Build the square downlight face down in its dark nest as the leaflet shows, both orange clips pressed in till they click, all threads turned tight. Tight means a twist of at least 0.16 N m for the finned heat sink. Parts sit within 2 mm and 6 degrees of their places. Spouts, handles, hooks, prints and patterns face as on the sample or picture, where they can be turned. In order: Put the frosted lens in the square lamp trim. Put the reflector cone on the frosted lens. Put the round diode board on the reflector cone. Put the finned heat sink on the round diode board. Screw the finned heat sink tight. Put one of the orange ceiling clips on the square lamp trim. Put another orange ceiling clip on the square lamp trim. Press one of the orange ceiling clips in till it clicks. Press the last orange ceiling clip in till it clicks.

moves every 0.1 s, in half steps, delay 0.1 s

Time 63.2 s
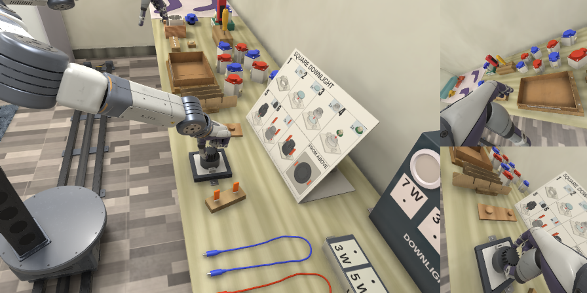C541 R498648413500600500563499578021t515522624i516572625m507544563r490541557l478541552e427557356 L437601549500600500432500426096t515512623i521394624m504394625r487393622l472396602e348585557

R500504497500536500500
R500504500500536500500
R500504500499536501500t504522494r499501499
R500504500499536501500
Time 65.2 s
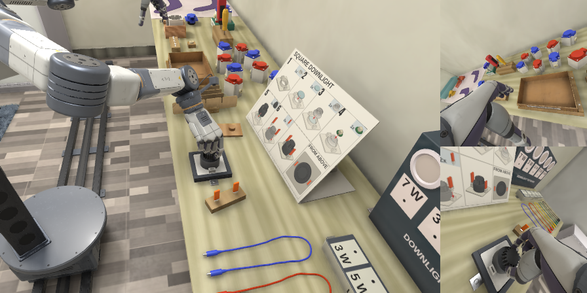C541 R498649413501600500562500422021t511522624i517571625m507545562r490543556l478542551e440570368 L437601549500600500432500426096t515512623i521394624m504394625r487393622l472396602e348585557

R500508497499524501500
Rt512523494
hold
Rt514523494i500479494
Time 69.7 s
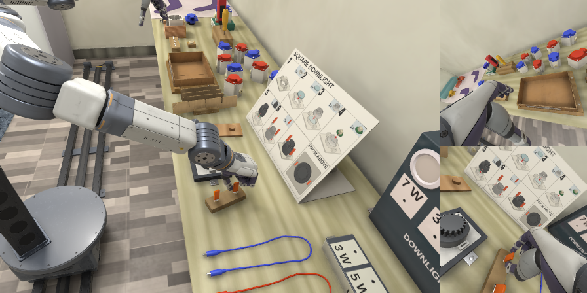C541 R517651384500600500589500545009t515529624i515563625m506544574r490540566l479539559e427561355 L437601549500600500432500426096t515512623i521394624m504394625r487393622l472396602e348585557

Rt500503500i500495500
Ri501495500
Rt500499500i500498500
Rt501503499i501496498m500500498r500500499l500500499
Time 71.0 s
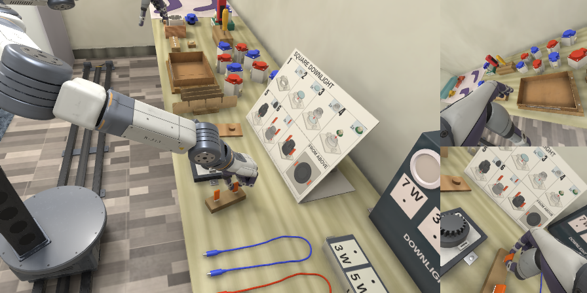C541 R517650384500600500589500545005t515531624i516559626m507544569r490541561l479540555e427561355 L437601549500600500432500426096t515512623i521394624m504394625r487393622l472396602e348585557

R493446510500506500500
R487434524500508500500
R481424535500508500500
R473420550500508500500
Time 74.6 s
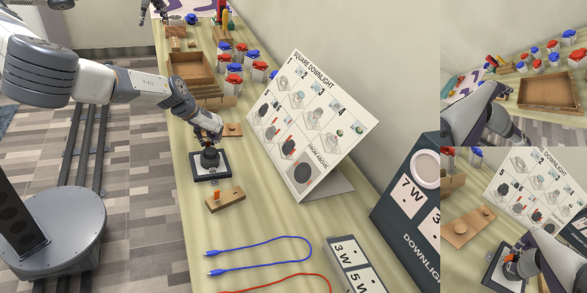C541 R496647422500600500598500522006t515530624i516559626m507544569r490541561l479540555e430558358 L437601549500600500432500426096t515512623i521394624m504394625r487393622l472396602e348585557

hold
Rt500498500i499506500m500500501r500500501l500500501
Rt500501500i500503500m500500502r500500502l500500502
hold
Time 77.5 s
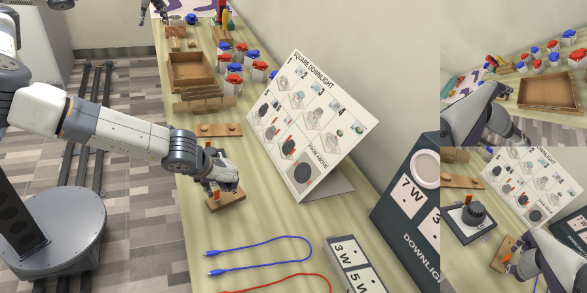C541 R504649377501600500585499552015t515526624i515568626m507544574r490540566l479539560e415559347 L437601549500600500432500426096t515512623i521394624m504394625r487393622l472396602e348585557

hold
hold
Rt500505500i500494500
hold
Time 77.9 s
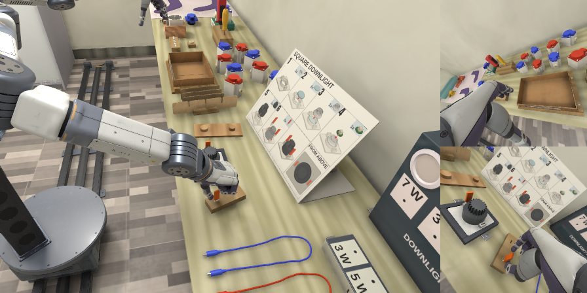C541 R504651376501600500585500552015t515526624i515568626m507544574r490540566l479539560e416560347 L437601549500600500432500427096t515512623i521394624m504394625r487393622l472396602e348585557

Ri500493500
Rt500504500i501493500
Rt500504500i501493500
Rt500501500
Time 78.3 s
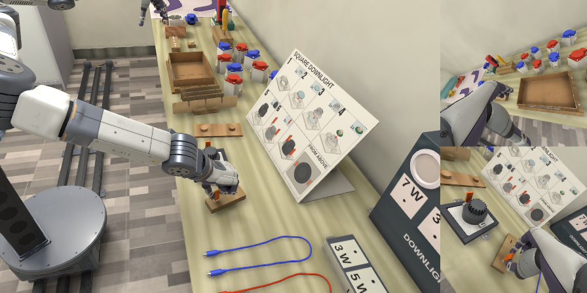C541 R504651376501600500585500552006t515531624i515560626m507544574r490540566l479539560e416560347 L437601549500600500432500426096t515512623i521394624m504394625r487393622l472396602e348585557

Rt501504499i501494498m500500499l500500499
R500502500m500500497r500500498l500500498
Rt501508498i501493498r500500497l500500497
Rt500507499m500500497r500500497
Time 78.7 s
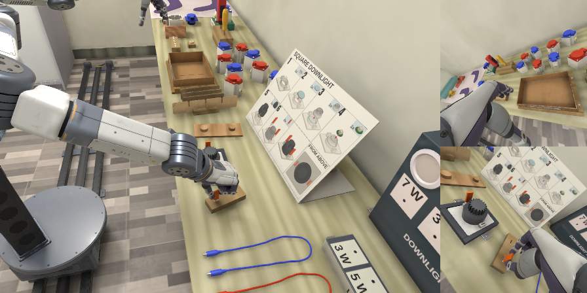C541 R504651376501600500585500552005t515531625i516558626m507544572r490540565l479539558e416560347 L437601549500600500432500426096t515512623i521394624m504394625r487393622l472396602e348585557

Rm500500497r500501498l500500498
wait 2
Rt501506498r500501498l500501499
hold
R500492500
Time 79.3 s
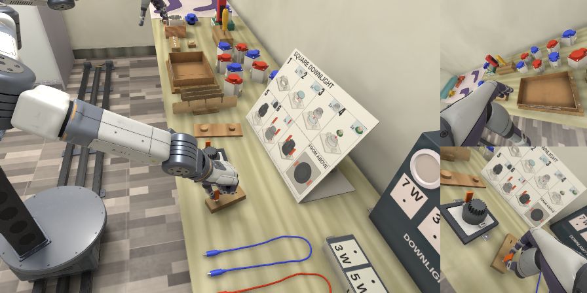C541 R504651376501600500585500552005t515532625i516559626m507544569r490541561l479540555e416560347 L437601549500600500432500426096t515512623i521394624m504394625r487393622l472396602e348585557

R500476500
R498462507500504500500
R497456520500512500500
R493456542500516500500
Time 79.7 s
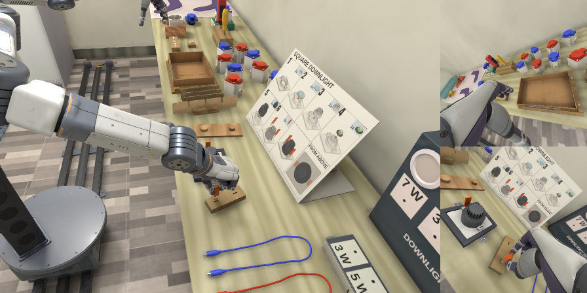C541 R504646377501600500586500551005t515531625i516558626m507544569r490541560l478540555e415558347 L437601549500600500432500427096t515512623i521394624m504394625r487393622l472396602e348585557

R493458565500518500500
R491468580500518500500
R490482587501518501500
R488496586501516501500
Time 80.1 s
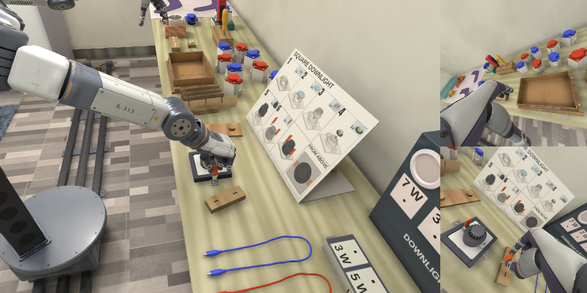C541 R502638390501600499592500540005t515531625i516558626m507544569r490541560l478540555e417546351 L437601549500600500432500426096t515512623i521394624m504394625r487393622l472396602e348585556

R491512575501518501500
R494524558503520500500
R499532531501520499500
R501530510501516499500
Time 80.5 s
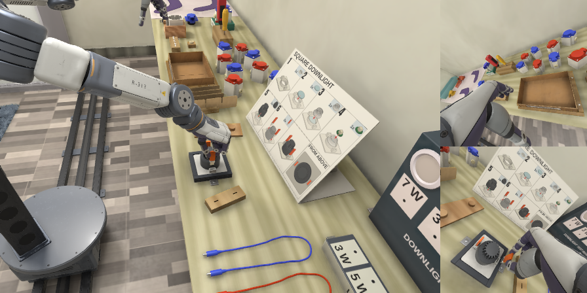C541 R500641404500600500596500528005t515531625i516558626m507544569r490541560l478540555e423545355 L437601549500600500432500426096t515512623i521394624m504394625r487393622l472396602e348585557

R500518500500510500500
hold
hold
R500500500
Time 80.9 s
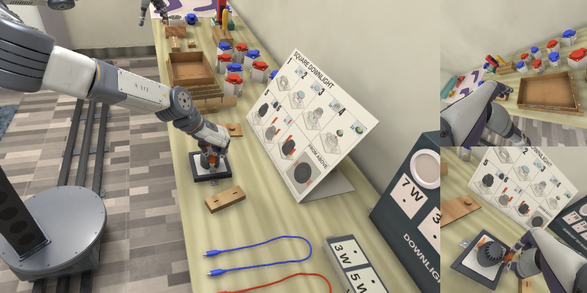C541 R500644404500600500597500523005t515531625i516558626m507544569r490541560l478540555e424549355 L437601549500600500432500427096t515512623i521394624m504394625r487393622l472396602e348585556

hold
R500504500500502500500
R500508500500504500500
R500510500500504500500
R501510499
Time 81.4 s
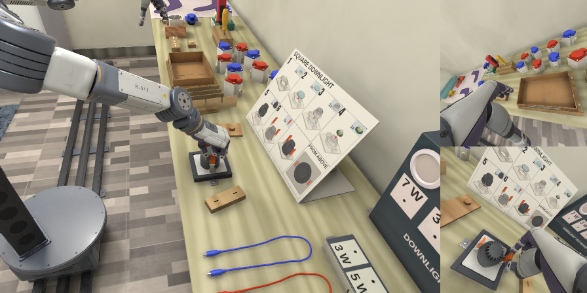C541 R500645404500600500598500521005t515531625i516558626m507544569r490541560l478540555e424549355 L437601549500600500432500426096t515512623i521394624m504394625r487393622l472396602e348585557

R501512499
R500512500
hold
R500508500
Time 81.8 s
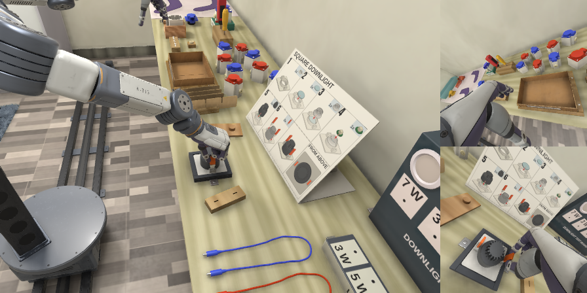C541 R501646404501600500598499521004t515532624i516558626m507544569r490541560l478540555e425550355 L437601549500600500432500426096t515512623i521394624m504394625r487393622l472396602e348585557

hold
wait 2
R500498500
R500490500
R500490500
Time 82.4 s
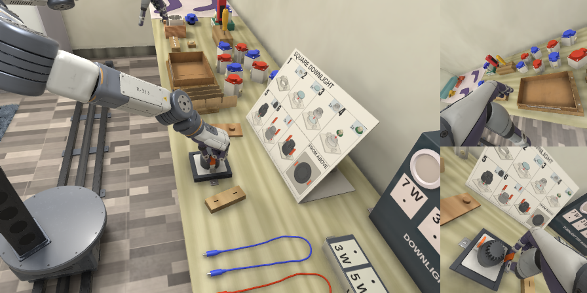C541 R501646404501600500598499521005t515531624i516558626m507544569r490541560l478540555e425550355 L437601549500600500432500426096t515512623i521394624m504394625r487393622l472396602e348585557

hold
hold
hold
hold
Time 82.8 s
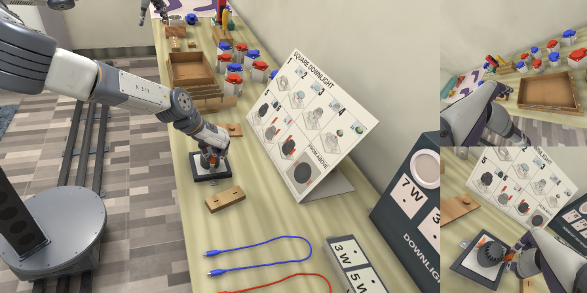C541 R501645404500600500598500521005t515531624i516558626m507544569r490541560l478540555e425550355 L437601549500600500432500426096t515512623i521394624m504394625r487393622l472396602e348585557

R501504499500496500500
R502506496500492500500
R500508497
R501508499
R500510500
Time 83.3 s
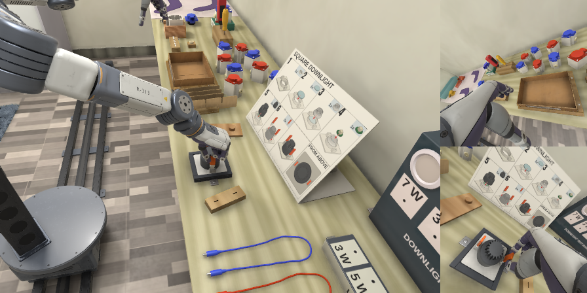C541 R501646404500600500597500524005t515531624i516558626m507544569r490541560l478540555e425550355 L437601549500600500432500427096t515512623i521394624m504394625r487393622l472396602e348585557

R500510500
hold
hold
hold
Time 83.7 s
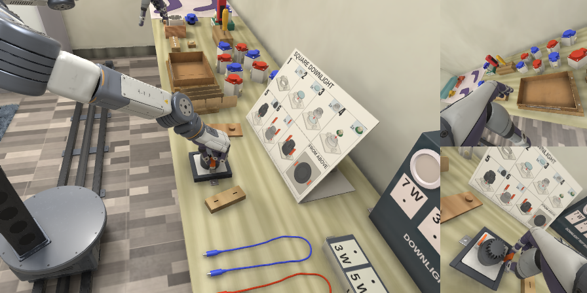C541 R501648404500600500597500524005t515531624i516558626m507544569r490541560l478540555e426550355 L437601549500600500432500427096t515512623i521394624m504394625r487393622l472396602e348585557

Rt501503499i501497499
Rt500501500i500499500
Rt500498500i500502500
Rt500496500i499504500
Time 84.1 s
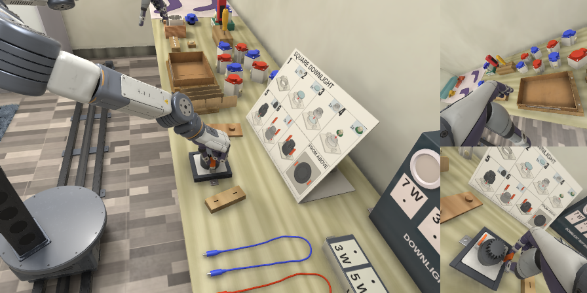C541 R501648404500600500597500524006t515531625i516559627m507544569r490541560l478540555e426550355 L437601549500600500432500426096t515512623i521394624m504394625r487393622l472396602e348585557

Rt500494500i499509499m500500501r500500501l500500501
Rt500496500i499507499m500500502r500500502l500500502
Rt500501500i500504499
Rm499500502r500500502l500500502
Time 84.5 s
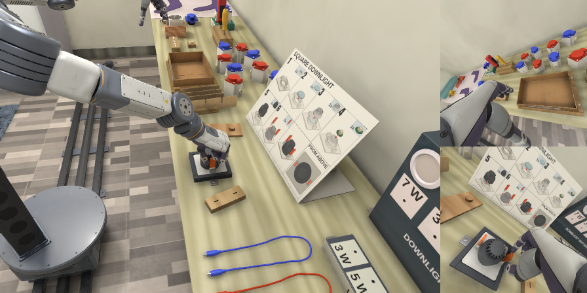C541 R501648404500600500597500524015t515526625i515566626m507544570r490541562l478540556e426550355 L437601549500600500432500426096t515512623i521394624m504394625r487393622l472396602e348585557

R500492500i500499500m499500502r499500502
R500478500m500500502
R500466500m500500502r500500502l500499501
R500462500m500500502
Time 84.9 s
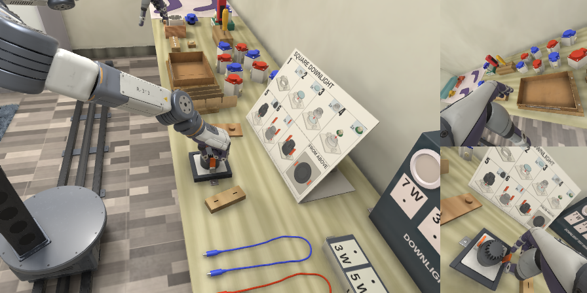C541 R501645404500600500597500524012t515528625i515566625m506544572r490541564l478540558e425549355 L437601549500600500432500426096t515512623i521394624m504394625r487393622l472396602e348585557

R500470500r500499501
R500484500m500500501r500499501l501500501
Rl501500501
hold
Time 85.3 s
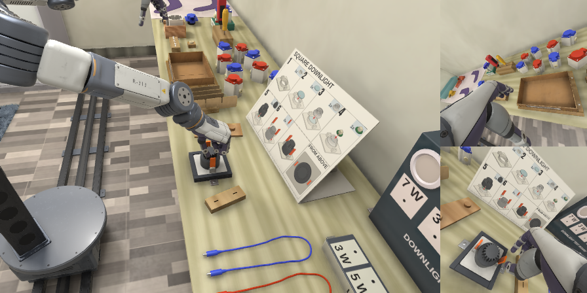C541 R501640404500600500597500524012t515528625i515566625m506544574r490540566l479539559e423546355 L437601549500600500432500426096t515512623i521394624m504394625r487393622l472396602e348585557

hold
Rt504502500i500504501m500500501
Rt528514497i499523500m499502517r500499505l500499501
Rt546533484i500551491m497526544r498509535l499500516
Rt546550468i505563478m495578545r494551554l493521540
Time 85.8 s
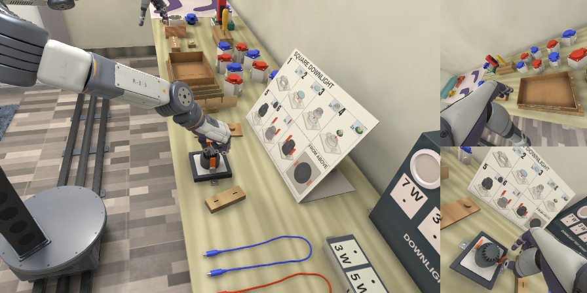C541 R501640404500600500597500524012t532535624i515579626m506543584r490539569l479539561e423546355 L437601549500600500432500426096t515512623i521394624m504394625r487393622l472396602e348585557

Rt520557457i510550476m497606509r493595532l482564537
Rt497546462i509528480m501582484r495589501l481580510
Rt491526478i507511490r498556478l487558489
Rt494508494i502500499m502507493l497522488
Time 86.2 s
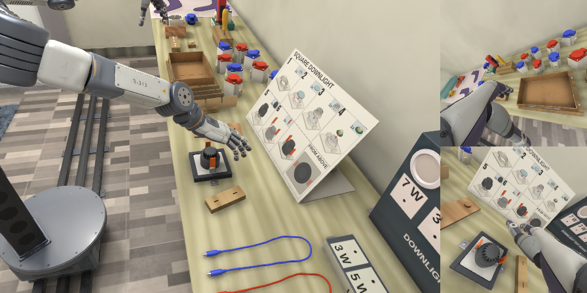C541 R501640404500600500597500524032t564597578i524640601m503648608r483631610l460608598e423546355 L437601549500600500432500426096t515512623i521394624m504394625r487393622l472396602e348585557

Rt499493506i495478518m500481513r500498501l500502498
Rt493478514i491445529m499432520r502456519l502483509
Rt482465512i493419522m501401489r505412502l511441508
Rt469457502i497433508m502419459r507412464l516425478
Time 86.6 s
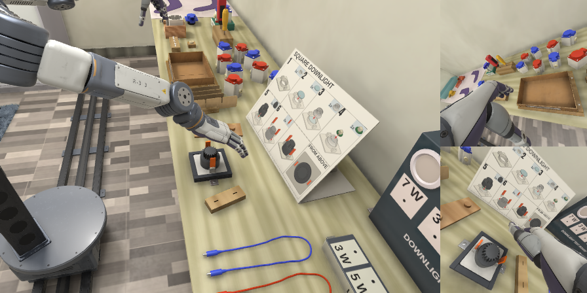C541 R501640404500600500597500524000t553582588i517591628m503583623r484594620l464594602e423546355 L437601549500600500432500426096t515512623i521394624m504394625r487393622l472396602e348585557

Rt470464493i500462498m503460452r506446447l513444461
Rt479476492
Rt490489496i500496499l504498485
Rt497497497i501496499m500500497r500500496l502500494
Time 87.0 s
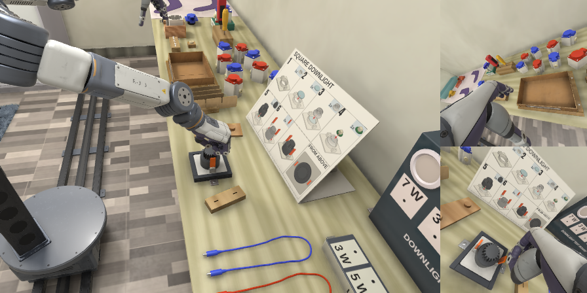C541 R501640404500600500597500524000t524546583i517552626m506544576r490541568l477538564e423546355 L437601549500600500432500426096t515512623i521394624m504394625r487393622l472396602e348585557

R499502499502500496500t499499499r500500499l501500496
R496508498503500489500t499499499
R494510500503502483500
R493512501503502480500t498500499
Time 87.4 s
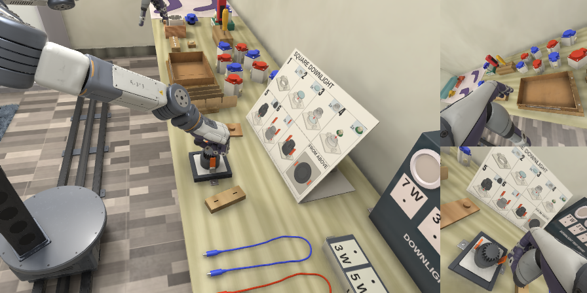C541 R501641403505600501597495524000t522544581i517548625m506544574r490540566l478538560e422547354 L437601549500600500432500427096t515512623i521394624m504394625r487393622l472396602e348585557

R494512500505502485500
R497512500t499500500
R499512499
R499514499
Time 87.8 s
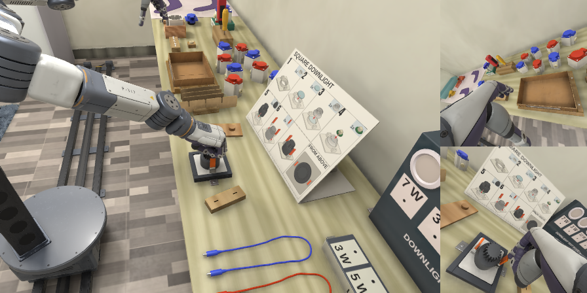C541 R500643404514599503596486522000t521544580i518548625m506544574r490540566l478538560e420551351 L437601549500600500432500427096t515512623i521394624m504394625r487393622l472396602e348585557

R497518497
R496526493
R496534490499500501500
R496542490i500498499
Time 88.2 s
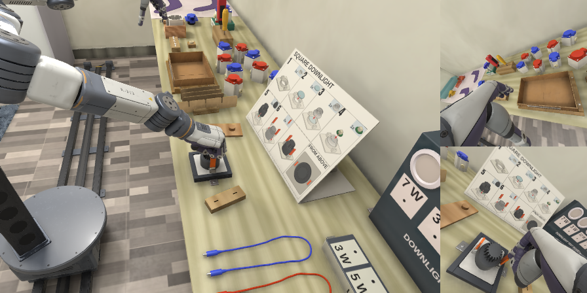C541 R500644404515599504596484522000t521544580i517550625m506544574r490540566l478538560e420552351 L436601549500600500432500426096t515512623i521394624m504394625r487393622l472396602e348585557

R496546490
hold
Ri500497499
Ri500495498
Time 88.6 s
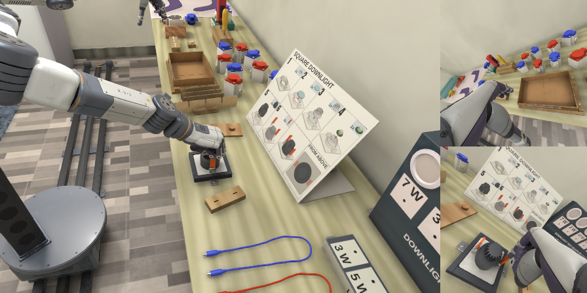C541 R500644404517598505596482522000t521544580i517550625m506544574r490540566l478538560e420553351 L436601549501600500432500426096t515512623i521394624m504394625r487393622l472396602e348585557

Ri500494498
R496542490i500496499
R499530493
R502514496i500497499
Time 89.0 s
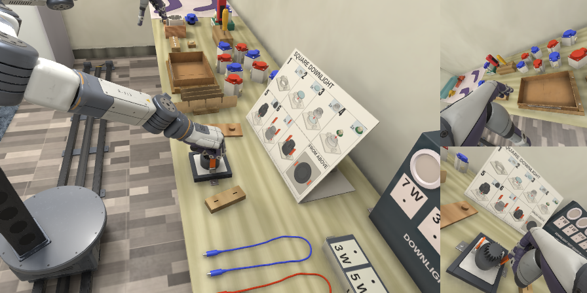C541 R499644404517598505596482522000t521544580i517549625m506544574r490540566l478538560e420553351 L436601549500600500432500426096t515512623i521394624m504394625r487393622l472396602e348585557

R504502499i500498499
R503490503i500498499
R497478523
R488470548
